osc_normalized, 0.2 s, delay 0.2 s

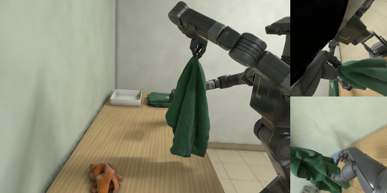R 449 -217 309, -18 98 0, 98 18 0, 50, tips 15 15 125, 21 80 126, 4 79 125, -12 80 121, -28 82 109. L 427 19 574, 2 -38 -93, 96 27 -9, 0, tips 10 -49 120, 22 -55 125, 4 -59 127, -12 -50 122, -27 -53 109. Base. Camera 610 1054 678, 4 -96 -29, -100 -6 5

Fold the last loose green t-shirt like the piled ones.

[0.000, 0.000, 0.000, 0.000, 0.000, 0.000, -0.04, 0.000, 0.000, 0.000, 0.000, 0.000, 0.000, 0.000, 0.000, 0.000, 0.000, 0.000, 0.000, 0.000, 0.000, 0.000, -0.006, -0.002, -0.001, 0.000, 0.000, 0.000, 1.00, 0.000, 0.000, 0.000, 0.000, 0.000, 0.000, 0.000, 0.000, 0.000, 0.000, 0.000, 0.000, 0.000, 0.000, 0.000, 0.000, 0.000, 0.000]
